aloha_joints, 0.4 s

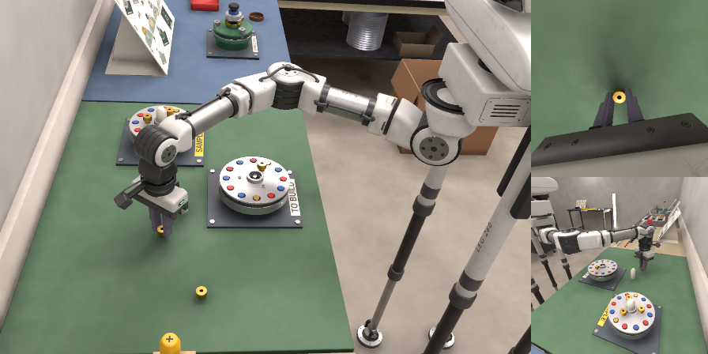R joints 29 94 -91 76 95 -91 -6, 841 100 888, 0 0 -100, 81 -59 0, 21. Torso joints 598. Base. Camera 743 895 1729, -11 -75 -65, -99 7 8
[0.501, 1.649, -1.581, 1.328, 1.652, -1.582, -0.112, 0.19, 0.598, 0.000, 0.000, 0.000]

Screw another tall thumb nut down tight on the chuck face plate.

[0.591, 1.708, -1.510, 1.447, 1.700, -1.649, -0.340, 0.00, 0.597, 0.000, 0.000, 0.000]
